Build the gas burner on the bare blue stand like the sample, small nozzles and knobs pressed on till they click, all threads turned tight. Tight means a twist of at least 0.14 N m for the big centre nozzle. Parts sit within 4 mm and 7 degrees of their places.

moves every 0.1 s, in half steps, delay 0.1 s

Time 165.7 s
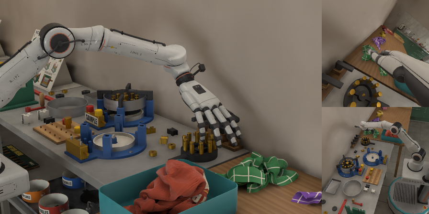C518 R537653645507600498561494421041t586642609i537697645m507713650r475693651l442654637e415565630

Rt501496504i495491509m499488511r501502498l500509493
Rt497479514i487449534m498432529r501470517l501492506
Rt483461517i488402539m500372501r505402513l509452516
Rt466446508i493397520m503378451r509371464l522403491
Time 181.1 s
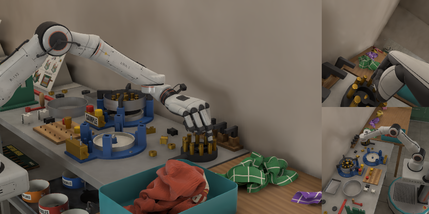C518 R536657645539587471556452432000t530562614i524571678m509562605r486557594l468555585e411565638

R498508494i500496499
R502480496i500495498
R500462500
R491450509
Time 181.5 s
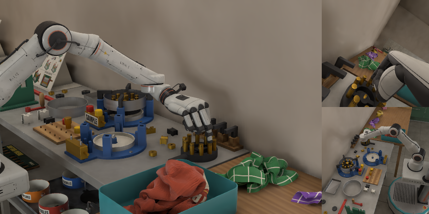C518 R536655645537588470557453432000t530562614i525567676m509562605r486557594l468555585e410564637

R472456527
R459464543i500502501
R455470551
R458474544i500500501
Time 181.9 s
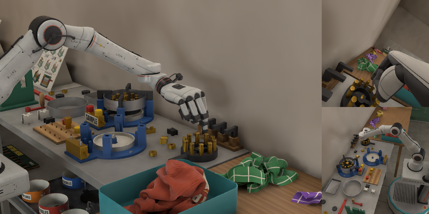C518 R530646652538588471557453432000t530562614i525568677m509562605r486557594l468555585e405559639

R469482532
R481488518
R491494509
R497496502i500501500
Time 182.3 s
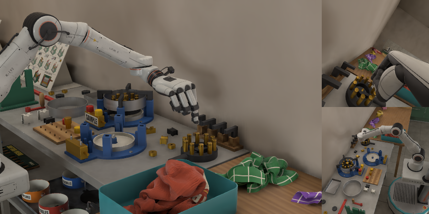C518 R525643658538588470557453432000t530562614i525567677m509562605r486557594l468555585e402558640

hold
hold
R499498498t500501503i499506502m500500501
Rt498498525i498527507m499501515
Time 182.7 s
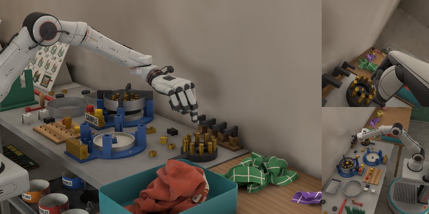C518 R524643659537588470557453432000t530562614i525565676m509562605r486557594l468555585e402558641

Rt495475554i498551507m498518547
Rt493442556i503560502m499561566l501500500
Rt494429531i508548496m499579550
Rt497456507i507525496m501565519l501500500
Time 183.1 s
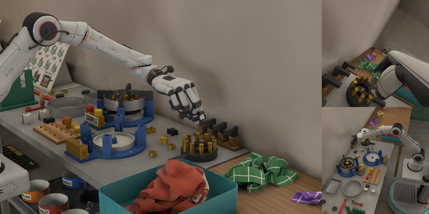C518 R524643658537588470557453432071t524521676i525626682m506602670r486557594l469555585e402558641

Rt499479498i506515497m502529502l501500500
Rt500492498i504513496m502510499
Rt500494499
Ri501504499
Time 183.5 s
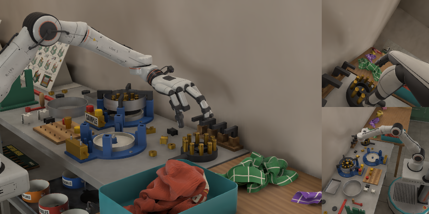C518 R524643658537588470557453432136t522487676i533647677m509648678r486557594l469555585e402558641

hold
hold
R480490507501496502500t499508501i500490501m500494500
R460482516502492503500t499514501i500488501m500488500
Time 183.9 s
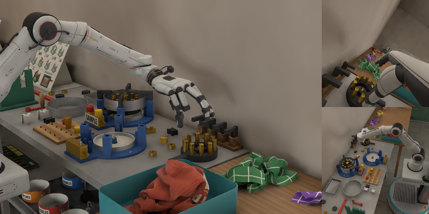C518 R524643659537588471557453433136t522485675i534648677m509649678r486557594l469555585e401557640

R432484528505484504500t500514501i500488500m500487500
R412498538506480508500i500489500m500487501
R401502540505478511500t500502498i500488500m500487500
R402504542505478511500t500502498i500488500m500488500
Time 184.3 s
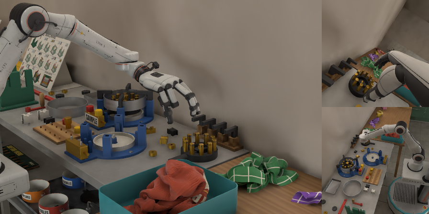C518 R508641666537590478567458439108t522501678i534630678m509632678r486557594l469555585e388546636

R401504540505478511500t500508500i500488500m500488500
R401504543505478511500t500512500i500488500m500488500
R401504543504478512500t500512500i500488500m500488500
R402504542504476512500t500511500i500488500m500488500
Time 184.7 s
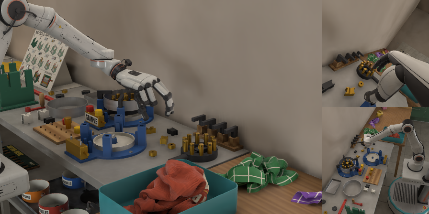C518 R487642676534593487579464450083t522511677i534614678m509615678r486557594l469555585e375539631

R402504542505476514500t500511500i500488500m500488500
R401504543503478515500t500511500i500495500m500490500
R401504543502478513500t500510500i500495500m500495500
R403504543502476513500t500510500m500497500
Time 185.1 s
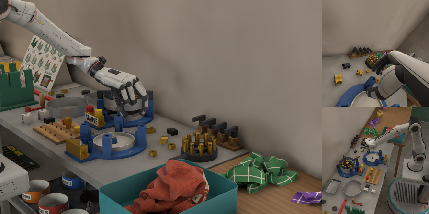C518 R465643685528596494589472464055t522525677i534602678m509601678r486557594l469555585e365534624

R402504545502476513500t500501500i500497500m500498500r500500499
R403504543502478513500t500506499i500495499m500495499r500500497l501501497
R403504543500478514500t500503500i500500499m501500500r501500500l501500500
R403504543500476514500t500506499i500499499m500499499r501500500l501500500
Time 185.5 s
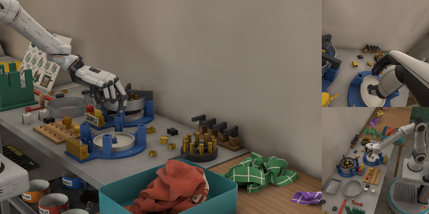C518 R444645695521598499596479479043t522532676i534597678m509597677r486557592l470556583e358532619

R402504545500476514500t500501500i500503500m500502500r500500501l500500502
R402504545500478514500i500502501
R405504545500478514500
R405506545499476513500
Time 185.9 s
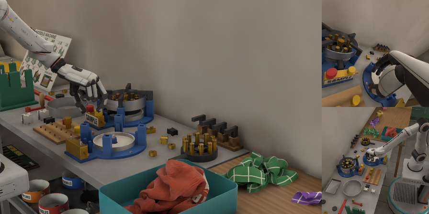C518 R422646705513599501599487496043t522534676i534599678m509599677r486557593l470555585e354531616

R406512544498476514500
R414516541498480514500
R442524529500486510500
R473528514
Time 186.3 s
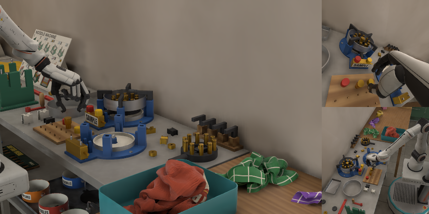C518 R405648713506600500599494510043t522534676i534600678m509599677r486557593l469556585e353531617

R493520505501498504500
R500510500
hold
hold
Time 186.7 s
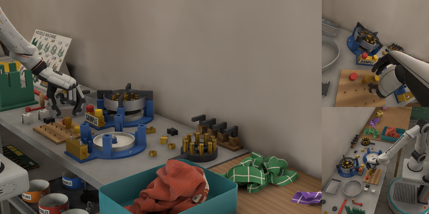C518 R401653715503600500599497513044t522534676i534599678m509599677r486557593l469556585e353532620

hold
hold
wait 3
R500516510
R497532520
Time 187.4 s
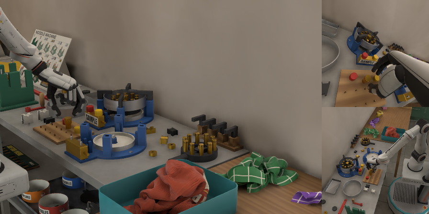C518 R401654715503600501599497513044t522534676i534599678m509599677r486557593l469556585e353532621

R499540516
R501534504
R500522497
hold
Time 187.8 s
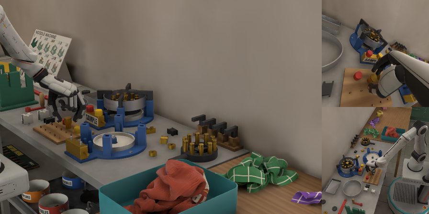C518 R401662718503600500599497513044t522534676i534599678m509599677r486557593l469556585e354534628

hold
Rt500502500i500497500m500498500
Rt500507500i500491500m500493500
Rt500511500i500488500m500489500
Rt500510501i500489500m500489501
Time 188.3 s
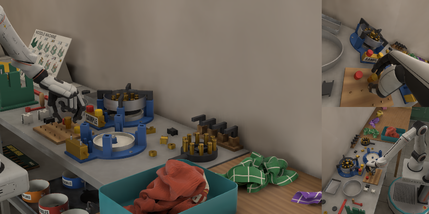C518 R400662718503600501599497513033t522539676i534593678m509594677r486557593l469556585e354534628

Rt500503500m500496500
Rt500499500i500498500
Rt501507497i499496498m500498498r500500498l501500498
Rt501515495i498493497m500494497r500500496l501501496
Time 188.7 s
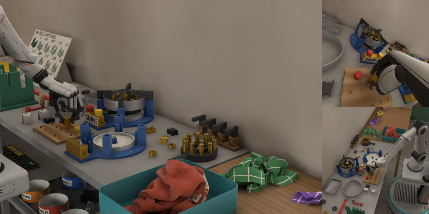C518 R401662718503600501599497513024t521542677i534587679m509588678r486557593l469556585e354534628

Rt501510497i499495498m500497499r500500496
Rt501511497i499493498m500496498r500500496l501501496
Rt501511497r500500496l501501497
Rt501512497i499492498m500495498r500501496l501501497
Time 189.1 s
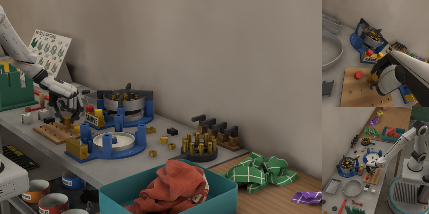C518 R400662718503600500599497513021t521544676i534587678m509587677r486557588l470557580e354534628

Rt502513497r500501496l500501497
R502494499m500494499r500501496l500501497
R500474497t502514496i498491497r499501496l500501497
R504452495500498500500m499494498r499501497l500501497
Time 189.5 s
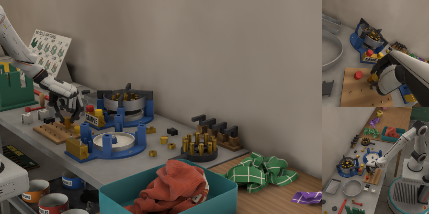C518 R401661718503600500599497513021t522545676i534587678m509586677r486558583l470558575e354533626

R522436487500492500500t502515496r499501497l500501497
R548430474500486500500t502516495m500494497r500502498
R568442462500480500500t502518495i498489497m500493497
R582456457500476500500r500502499
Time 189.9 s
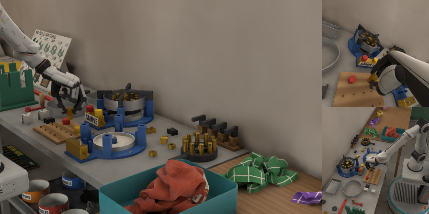C518 R406649715503600501598497519020t522545676i534587678m509586677r486559580l469560572e353531617

R589468452502476499500
R593472452500474497500
R590480451500474497500
R589484452500474497500
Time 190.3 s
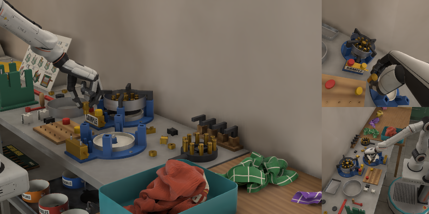C518 R427641705502600501592498540020t522545676i534587678m509586677r486561579l469560572e352530605

R581490455500478497500
R571494462500482497500
R565496467499482498500
R560496467499482498500
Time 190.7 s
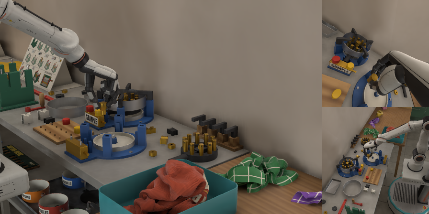C518 R443640696502600502584497554020t522545676i534587678m509586677r486561579l469560572e353530606

R559496469500484497500
R557498470502484499500
R557496470502484499500
R559498469500482497500
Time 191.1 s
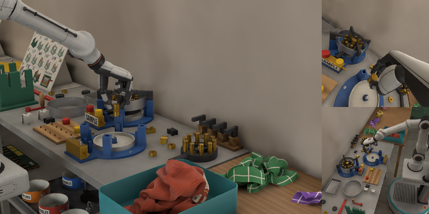C518 R455640691502600502577497563020t522545676i534587678m509586677r486561579l469560572e357531608

R560498467500482497500
R568498464500480500500
R579498456499476498500
R587498453500474497500
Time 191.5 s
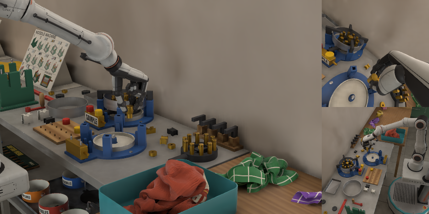C518 R470639683501600502566497575020t522545676i534587678m509586677r486561579l469560572e369533612

R590498451502474499500
R593500452500474500500
R593502452499472498500
R590504451499472498500
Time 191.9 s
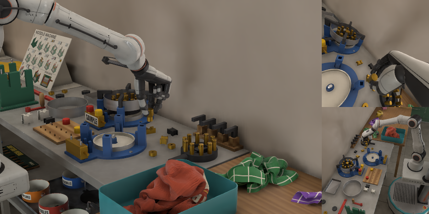C518 R491640673501600503550497587020t522545676i534587678m509586677r486561579l469560572e388539613

R589506452502474499500
R589510452502474499500
R591510453500474497500
R582508457499476498500
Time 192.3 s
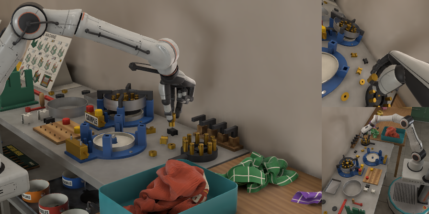C518 R511642663500600503530497595020t522545676i534587678m509586677r486561579l469560572e409553611

R571506462499480498500
R563506468502484499500
R545508478502488499500
R527512486499492498500
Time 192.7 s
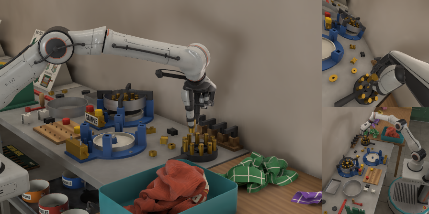C518 R526644655500600504515496599020t522545676i534587678m509586677r486561579l469560572e425571609

R511506495
R502502499
hold
hold
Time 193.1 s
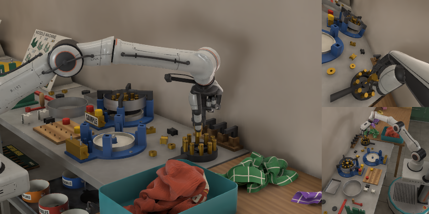C518 R529646654500600503513497599020t522545676i534587678m509586677r486561579l469560572e427574609

hold
hold
hold
R495496503
hold
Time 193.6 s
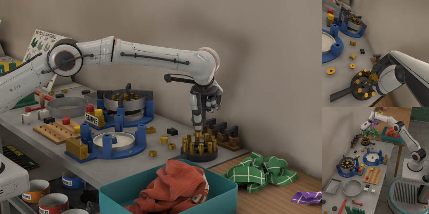C518 R529646654500600503513497599020t522545676i534587678m509586677r486561579l469560572e426574609

hold
hold
R502516499498500501500
R504536499
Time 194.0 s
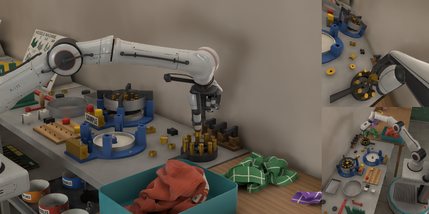C518 R529647654500600503513497599020t522545676i534587678m509586677r486561579l469560572e427575609

R504546499498500501500
R500536500
R497528500
R497522500
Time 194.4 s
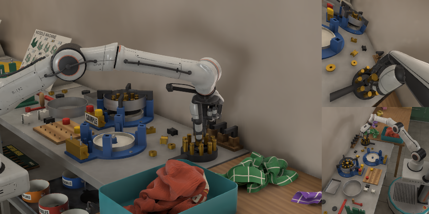C518 R529656654499600502513498599020t522545676i534587678m509585677r486561579l469560572e428578610

hold
hold
R497498500
hold
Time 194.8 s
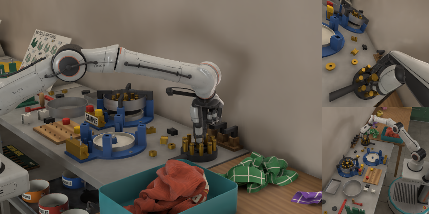C518 R530658654500600502513498599020t521545676i534587678m509585677r486561579l469560572e429578610

hold
R497502500
hold
R497504500
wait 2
R497502500500514500500t504527491i497484494m500490496r499500500l500500501
R497502500500532500500t505533488i497481493m500487495
R496502501500554500500t505535487i496480493m499485494
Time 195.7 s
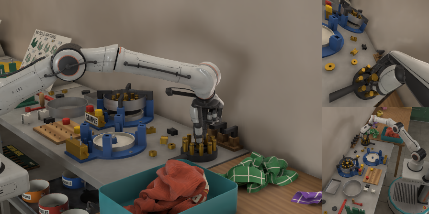C518 R530658654499600502521498598019t521545676i534586678m509585677r485561579l469560572e426573609

R496502501500570500500l501500500
R496502501499572498500m499486494
R496500501499562498500
R494502502499552498500
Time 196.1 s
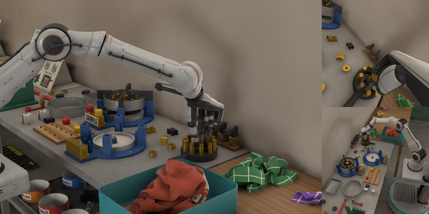C518 R529658654500600502564498577019t521545676i533586678m508584677r485561580l469560572e415559611

R496502501499550498500
R494502502497548500500
R496502501497544500500
R494502502499540498500
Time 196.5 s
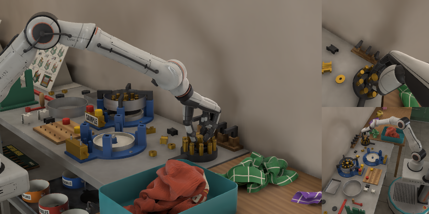C518 R529658654500600502585498553019t521545676i533586678m508584677r485561580l469560572e410554613

R494502502499536498500
R497502502498534501500
R497502502498534501500
R495502503498534501500
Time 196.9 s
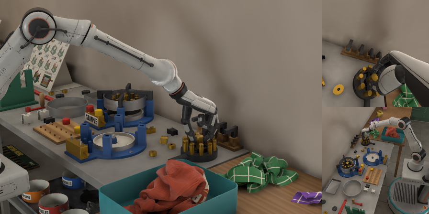C518 R529658654501600502597499524019t521545676i533586678m508584677r485561580l469560572e406551617

R495502503500538500500
R495502503500542500500
R495502503498542501500
R495502503498542501500t505533488m500487495
